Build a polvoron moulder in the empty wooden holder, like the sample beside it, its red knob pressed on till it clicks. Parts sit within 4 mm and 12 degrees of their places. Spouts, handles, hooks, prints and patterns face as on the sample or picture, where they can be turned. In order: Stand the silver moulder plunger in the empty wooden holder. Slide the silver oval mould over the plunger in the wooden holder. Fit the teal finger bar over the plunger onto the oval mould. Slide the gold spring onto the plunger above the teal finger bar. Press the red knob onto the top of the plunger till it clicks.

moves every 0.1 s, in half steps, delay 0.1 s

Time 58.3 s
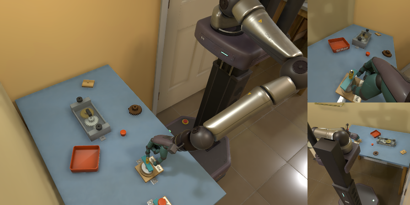C549 R512708361468590472433500574015t515526624i515568626m506544574r490540566l479540560e617615388

hold
hold
R509486511
R518472518t500494500i500505500
R524458531500500498500t500492500i500508500
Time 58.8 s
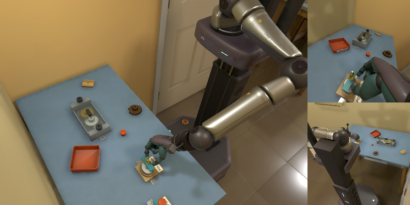C549 R511708361468590472433500574015t515526624i515568626m506544574r490540566l479540560e617615387

R519454541502500496500
R489468555507500493500
R456486565512500487500
R426504576516500482500
R414512578521500476500
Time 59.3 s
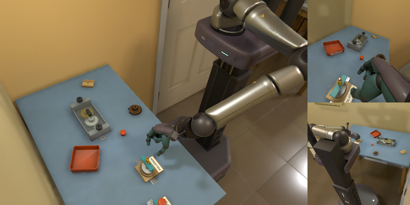C549 R512700370472592474433500574026t515518624i515576626m506544574r490540566l479540560e617605386

R409516582523500477500e372474462
R409516582523500477500e370488472
R409516584521500476500
R411516582519500478500
R423518573519500480500
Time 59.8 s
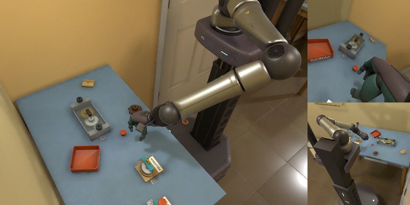C549 R493704387489599490433500574027t515518624i515576626m506544574r490540566l479540560e590599378

R436520559516498484500
R457526541511498489500
R475532527
R488524515
hold
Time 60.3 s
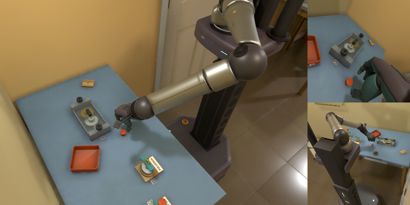C549 R481710400500600500432500573027t515518624i515576626m506544574r490540566l479540560e570602379

hold
hold
R500516502498502500500t500502500i500498500
R500532500t500506499i500494499m500500499r500500499l500500499
R500546500t500502500i500498500m500499500r500501500l500499500
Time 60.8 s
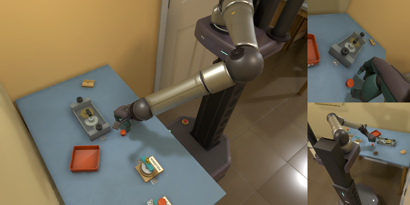C549 R480712400500600500432500574025t515519624i515575626m506544574r490540566l479540560e569604379

R500544500m500500501r500501500
R502534502m500500501r500500501
R502524502t500503501i500494500
R502514502t500504500
R500508502500500502500t500505500i500494500
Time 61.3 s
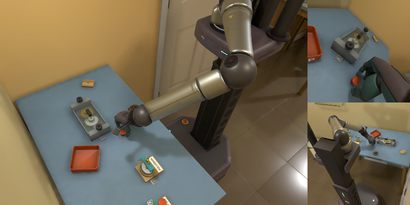C549 R480721400500600500433500574020t515522625i515570626m506543574r490540566l478539560e568610380

Rt500505500i500494500
Rt500504500i500494500
Rt500504500i500494500
Rt500504499i500495499r500500499
Rt501510497i502490496m500500498r500500497l500501498
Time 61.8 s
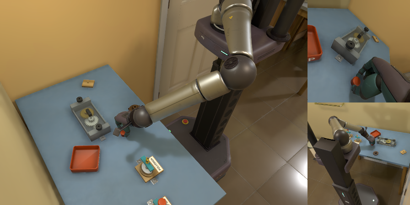C549 R480721400499600500433500574012t515526625i515564626m506543574r490540566l478539560e568612380

Rt501517495i502484494m500500497l501500497
Rt502518495i503483494m500500497r500500497l501501497
Rm500500497r500500497l501501497
Rm500500497r500500497
Rm500500497r500500497l500500498
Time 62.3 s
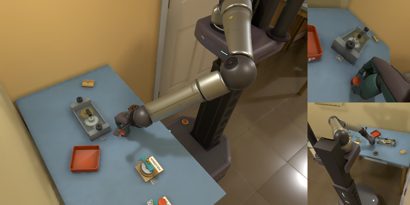C549 R480721400499600500433500574011t515528624i516562625m506544571r490540562l479540556e568612380

Rt502518495m500500497r500500497l500500498
hold
Rm500500497r500501497l500501498
hold
R502490502m500500497l500501498
R502472500
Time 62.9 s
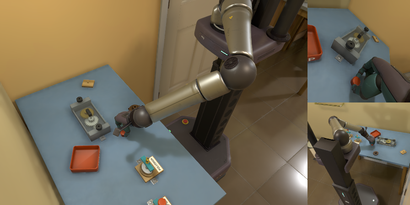C549 R480721400499600500433500574011t515528624i516563625m506544566r490541557l478541552e568612380

R505454495m500501498r500501499l500501499
R509444489498496500500
R517438476500490500500e531452492
R529426461500480500500r499502499e547440492
R539418440500472500500
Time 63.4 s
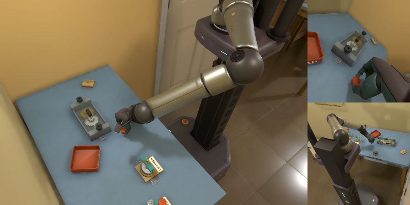C549 R482713398500600499431500572011t515528624i516563625m506545563r490542556l478542551e571604379

R551416426500468500500
R557424412500466500500
R564436403500466500500
R567446397500464500500
R569456394500462500500
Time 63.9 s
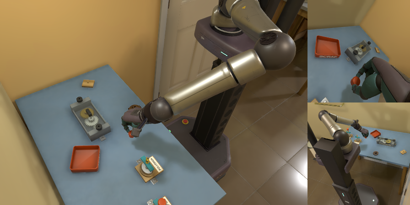C549 R492696381500600500416500555011t515528624i516563625m506545563r490543556l478542551e586590379

R567462397500464500500
R562468405500470500500e559486513
R549484427500478500500e543500509
R529506457e524516503
R512520481
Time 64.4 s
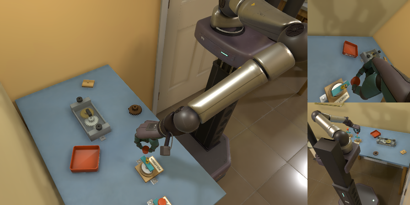C549 R506688359499600500405499533011t515528624i516563625m506545563r490543556l478542551e600585381

hold
hold
hold
hold
R502500504498498500500
R499504506498498498500t503518495
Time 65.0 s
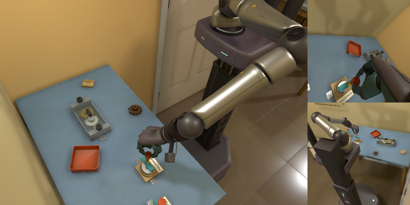C549 R508691357500600500405500531011t515528624i516563625m506545563r490543556l478542551e601588381

R499506506
R497508506
R500508504
R500510502
R502508502
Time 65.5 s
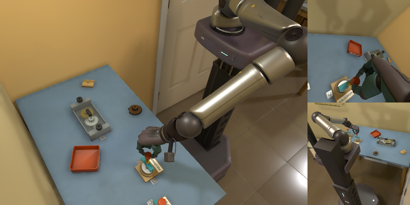C549 R507693357501600499405501530011t516528624i516563625m506545563r490543556l478542551e599588381

hold
hold
hold
R500506504t503522493i503480493
R500514504t504534485i505468485r500499501l501499501
